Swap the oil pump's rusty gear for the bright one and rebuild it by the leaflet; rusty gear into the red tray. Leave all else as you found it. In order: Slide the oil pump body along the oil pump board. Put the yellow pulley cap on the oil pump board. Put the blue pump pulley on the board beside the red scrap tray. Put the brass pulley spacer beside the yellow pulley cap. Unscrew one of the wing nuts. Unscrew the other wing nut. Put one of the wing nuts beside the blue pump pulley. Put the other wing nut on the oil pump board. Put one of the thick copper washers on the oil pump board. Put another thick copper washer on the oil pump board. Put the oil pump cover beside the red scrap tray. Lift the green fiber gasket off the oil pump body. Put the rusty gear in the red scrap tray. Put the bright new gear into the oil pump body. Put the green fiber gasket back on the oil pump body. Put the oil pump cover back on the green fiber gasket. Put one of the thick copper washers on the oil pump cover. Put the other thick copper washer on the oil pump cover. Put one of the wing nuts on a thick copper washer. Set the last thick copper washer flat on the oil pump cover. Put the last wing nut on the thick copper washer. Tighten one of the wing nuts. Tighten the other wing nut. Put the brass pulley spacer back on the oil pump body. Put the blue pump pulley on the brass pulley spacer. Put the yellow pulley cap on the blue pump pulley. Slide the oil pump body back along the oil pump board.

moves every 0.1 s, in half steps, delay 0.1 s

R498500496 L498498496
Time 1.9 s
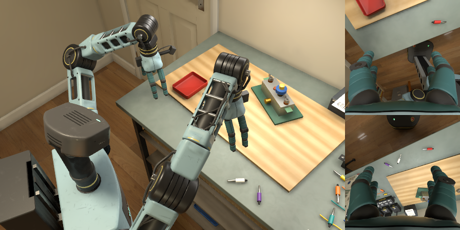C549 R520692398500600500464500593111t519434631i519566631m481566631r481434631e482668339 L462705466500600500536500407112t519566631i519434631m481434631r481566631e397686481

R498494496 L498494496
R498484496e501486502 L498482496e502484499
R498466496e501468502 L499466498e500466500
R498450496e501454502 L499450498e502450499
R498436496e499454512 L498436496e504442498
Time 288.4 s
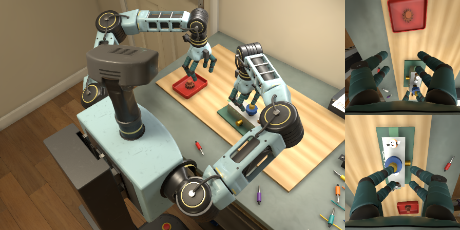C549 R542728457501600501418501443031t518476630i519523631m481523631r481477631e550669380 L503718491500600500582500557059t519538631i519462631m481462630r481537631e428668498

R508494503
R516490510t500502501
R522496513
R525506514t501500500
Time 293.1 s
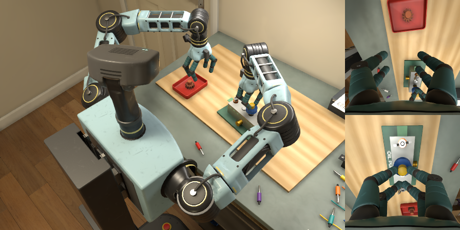C549 R547731460499600500418500443016t519484630i519516631m481505631r481493631e549672383 L504718491500600500582500557059t519538631i519462631m481462630r481537631e427668498

Rt500495500i500505500m500505500r500495500
Rt500490500i500510500m500516500r500486500
Rt500494500i500507500r500487500
Rt500499501i500502500r500490500
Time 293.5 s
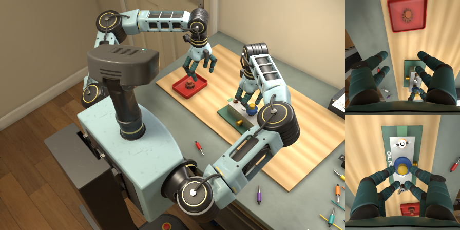C549 R547731460499600500418500443033t519475631i519524631m481518631r481482631e549672383 L504718491500600500582500557059t519538631i519462631m481462630r481537631e428668498

hold
R500492496
R500484496
R499472498
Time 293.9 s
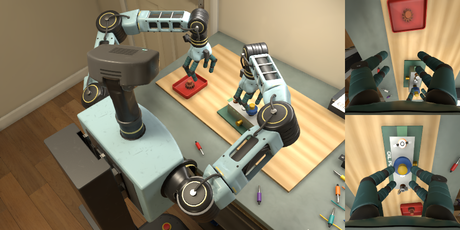C549 R547730460500600500418500443030t518477631i519524631m481523631r481477631e549672383 L504718491500600500582500557059t519538631i519462631m481462630r481537631e428668498

R500466496
R504470487
R510480470e509482478
R523488439
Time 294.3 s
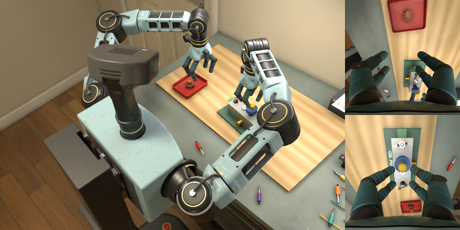C549 R547726459500600500418500443030t518477631i519524631m481523631r481477631e548670382 L504718491500600500582500557059t519538631i519462631m481462630r481537631e428668498

R535494410
R545496387
R550498373
R551498371
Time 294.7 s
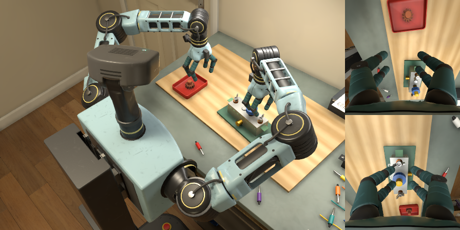C549 R553725445500600501418500443030t518477631i519524631m481523631r481477631e554667370 L504718491500600500582500557059t519538631i519462631m481462630r481537631e428668498

R551498368
R550498369
R551498368
R551498371
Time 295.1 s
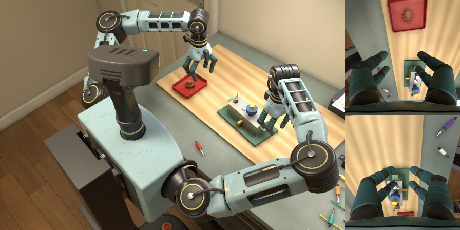C549 R563725420500600501418501443030t518477631i519524631m481523631r481477631e561669343 L504718491500600500582500557059t519538631i519462631m481462630r481537631e428668498

R548498379
R539498401e491516417
R526498428
R515500459
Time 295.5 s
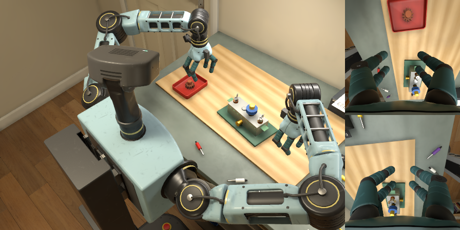C549 R570724404499600501418500443030t518477631i519524631m481523631r481477631e560672329 L504718491500600500582500557059t519538631i519462631m481462630r481537631e428668498

hold
hold
hold
hold
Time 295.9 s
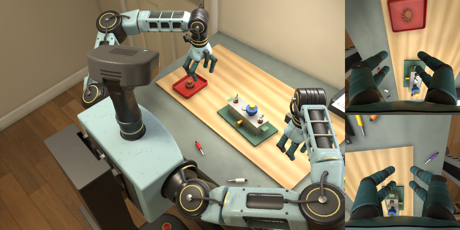C549 R572725400499600500418500443030t518477631i519524631m481523631r481477631e560672325 L504718491500600500582500557059t519538631i519462631m481462630r481537631e428668498

hold
hold
R497498499
R496498502
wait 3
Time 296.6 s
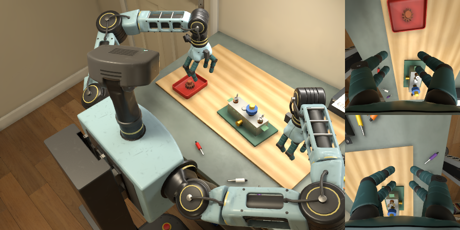C549 R571725401499600500418500443030t518477631i519524631m481523631r481477631e560672325 L504718491500600500582500557059t519538631i519462631m481462630r481537631e428668498

hold
B500501503
B500503513
B500507526
B500511540
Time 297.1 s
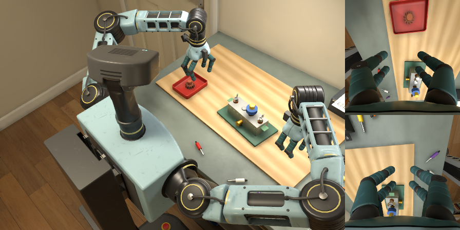C549 R571725404499600500419500441030t518477631i519524631m481523631r481477631e560672327 L501718492499600500581500559059t519538631i519462631m481462630r481537631e426668498

B500514552
B500516562
B500518569
B499520574
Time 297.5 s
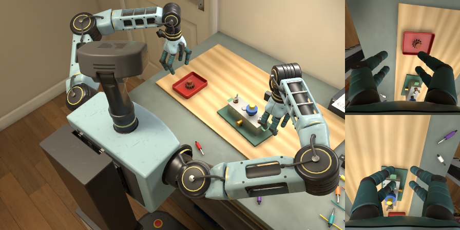C549 R560725429499600500430499429030t518477631i519524631m481523631r481477631e563672349 L477718505500600500570500571059t519538631i519462631m481462630r481537631e404668498

B499520575
R496498497 B499520574
B500519570
B500517563
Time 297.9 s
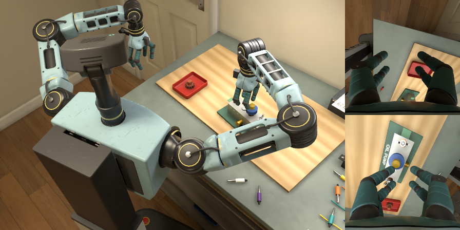C549 R540725459500600500447500415030t518477631i519524631m481523631r481477631e560672381 L442718515500600500553500585059t519538631i519462631m481462630r481537631e373668492

B500514554
B500511543
B500507529
B500504515
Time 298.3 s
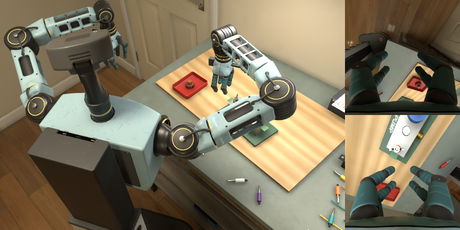C549 R522724477500600500460500408030t518477631i519524631m481523631r481477631e554672405 L417718517500600500539500592059t519538631i519462631m481462630r481537631e351668484

hold
hold
hold
hold
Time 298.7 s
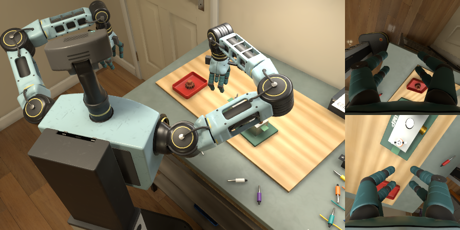C549 R521725478500600500462500408030t518477631i519524631m481523631r481477631e552672408 L415718517500600500538500592059t519538631i519462631m481462630r481537631e347668482

hold
R510498488500508500500t500493500i500506500m500507500r500493500
R527498477500518500500t500481500i500518500m500519500r500481500
R546496463500530500500t500478500i500522500m500522500r500478500
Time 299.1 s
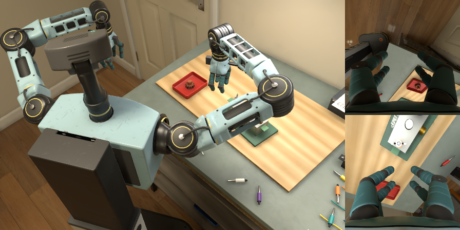C549 R522725478500600500460500408037t518473632i519526631m481526631r481474631e552672408 L415718517500600500538500592059t519538631i519462631m481462630r481537631e347668482

R559494454500540500500
R567494447500546500500t500493499
R569494447499548498500
R571496446499546498500
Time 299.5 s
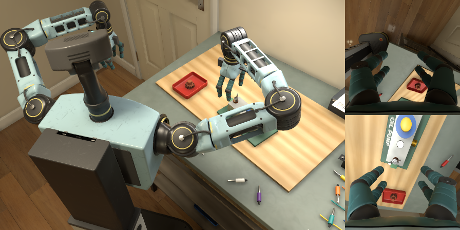C549 R534724469499600500437500422075t518454631i519546631m481545631r481455631e556677396 L415718517500600500538500592059t519538631i519462631m481462630r481537631e347668482

R567494447499546498500
R559494454499540498500
R548496462499532498500
R530498476499520498500
